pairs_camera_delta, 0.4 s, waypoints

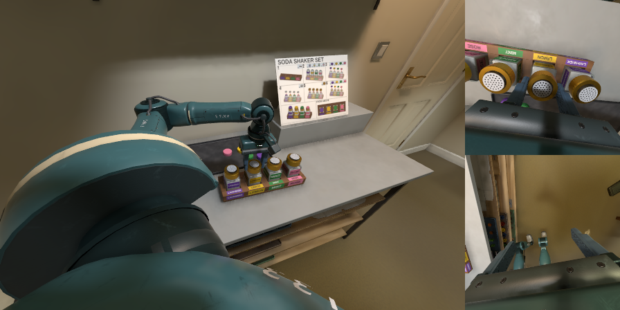R 522 160 168, 0 77 64, 59 52 -62, 110. L 79 38 570, -2 77 63, -98 11 -16, 53. Base. Head 54 40. Camera 510, 0 -77 -64

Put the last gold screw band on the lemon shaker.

R: position x=+0 y=+0 z=+0 | L: position x=+0 y=+1 z=+1 rotation rx=-0.2 ry=+39.4 rz=+33.2 grip=-10 | base forward=+0 left=+0 turn_left=+0.0 | head pan=-0.1 tilt=+0.0
